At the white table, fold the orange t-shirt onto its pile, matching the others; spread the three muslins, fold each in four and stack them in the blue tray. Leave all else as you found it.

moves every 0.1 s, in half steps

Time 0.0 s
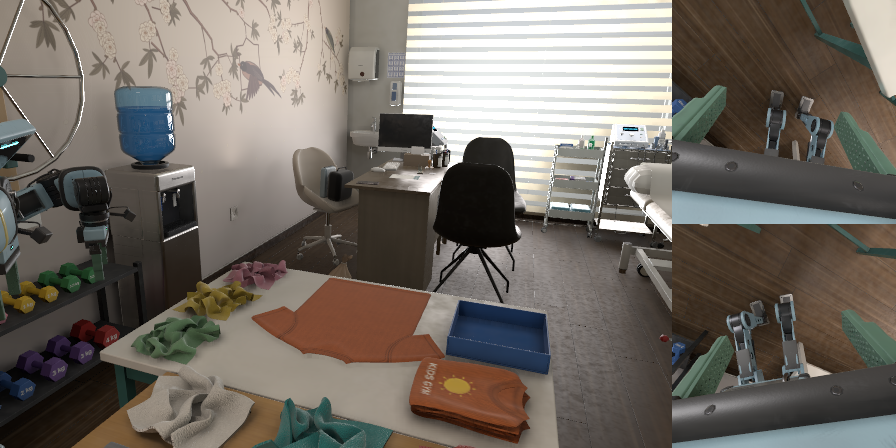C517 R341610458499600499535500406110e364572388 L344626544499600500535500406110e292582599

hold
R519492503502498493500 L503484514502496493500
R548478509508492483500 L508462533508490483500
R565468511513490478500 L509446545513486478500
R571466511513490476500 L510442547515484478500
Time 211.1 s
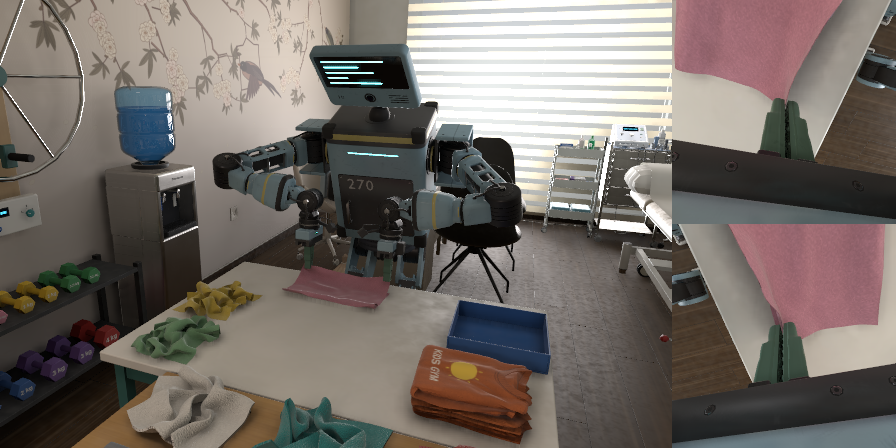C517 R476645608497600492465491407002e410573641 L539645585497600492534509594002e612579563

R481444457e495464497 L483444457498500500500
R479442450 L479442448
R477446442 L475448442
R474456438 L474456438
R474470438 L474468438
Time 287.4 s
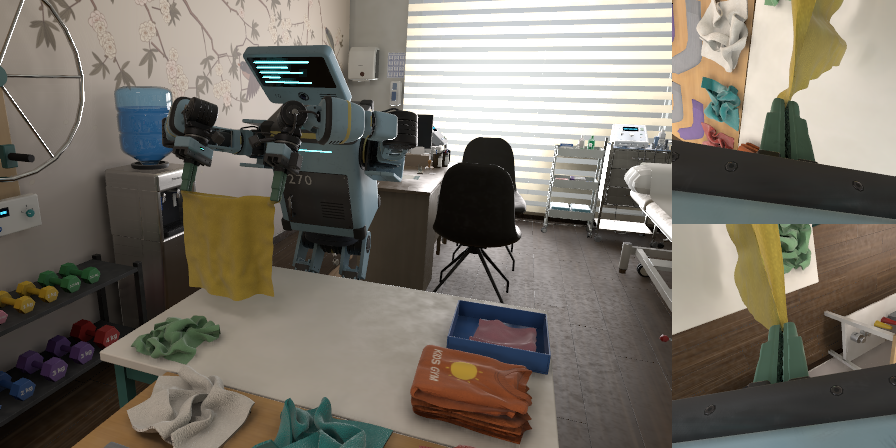C517 R398574559485590459469456415002e369544645 L462574535485590459532543584002e543534584

hold
hold
hold
hold
hold
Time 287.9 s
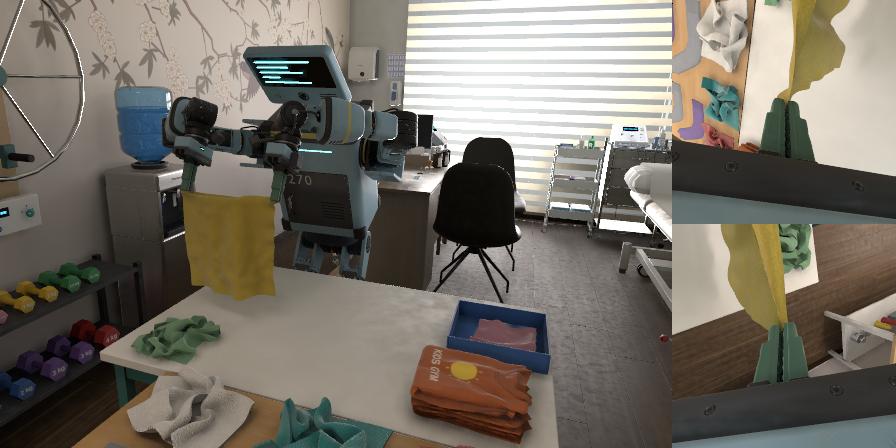C517 R398574559485590459469456415002e369544645 L462574535485590459532543584002e543534584

hold
hold
hold
hold
hold
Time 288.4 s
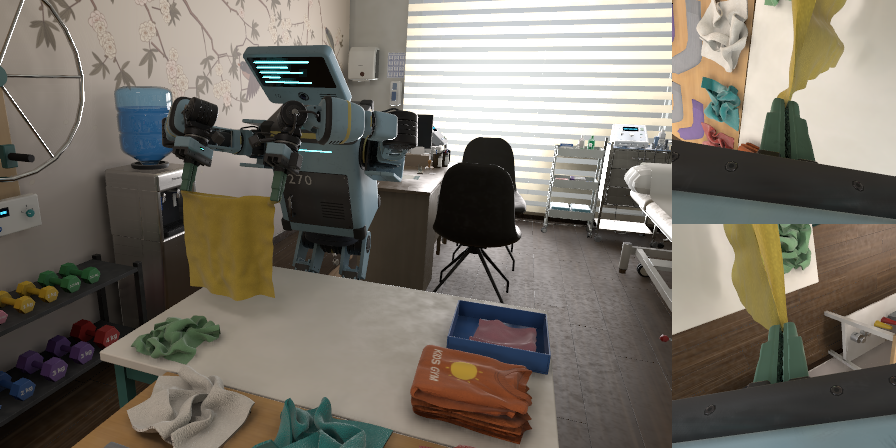C517 R398574559485590459469456415002e369544645 L462574535485590459532543584002e543534584

hold
hold
hold
hold
hold
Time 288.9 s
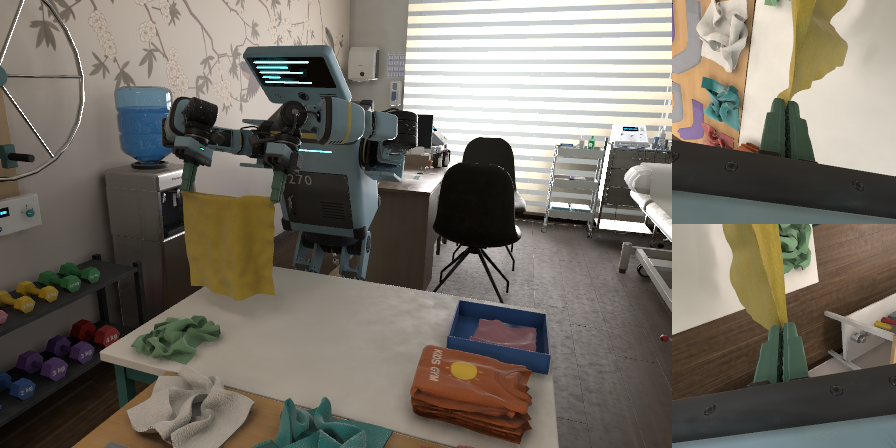C517 R398574559485590459469456415002e369544645 L462574535485590459532543584002e543534584

R495518495 L502516493
R492534492 L503532487
R490542492500502500500 L505540486
R490540494e493516504 L505540488
R494540501e493512504 L507540496500498500500
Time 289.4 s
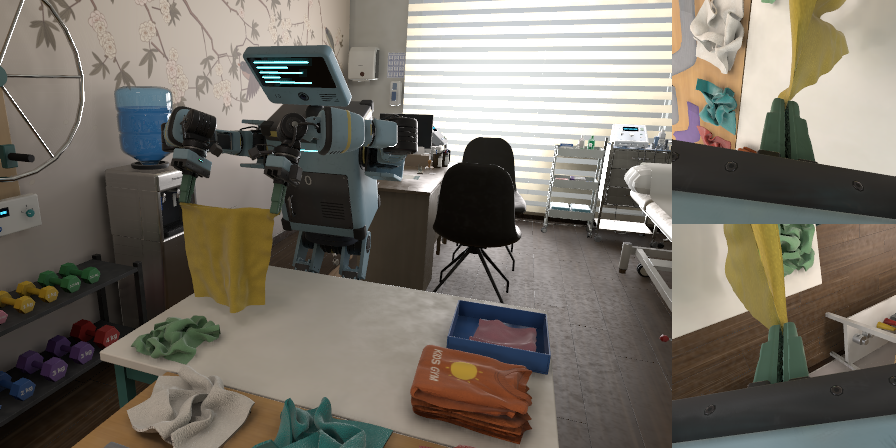C517 R397583557485590459469456416002e368548645 L462583533484590460532543584002e543538582

R496540507 L509540504
R501540522 L515538519
R507538535500502502500 L519538534e525502500
R513536550 L524536546
R515538558 L526536553
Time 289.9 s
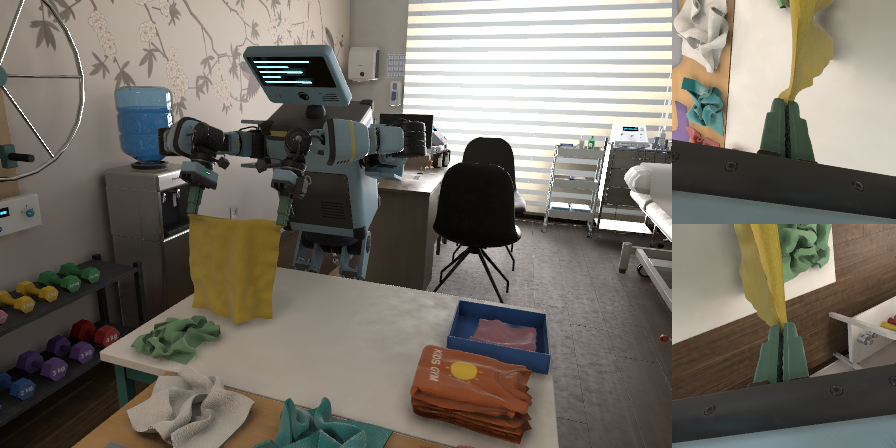C517 R400592566485590458469456416002e364552649 L466592541484590459531544584002e549540582

R515544560 L526544555
R514544556 L526544553
R514546556504502501500 L525546551
R514546556 L525548551501498498500
R514548556 L526548553503498497500e515510500
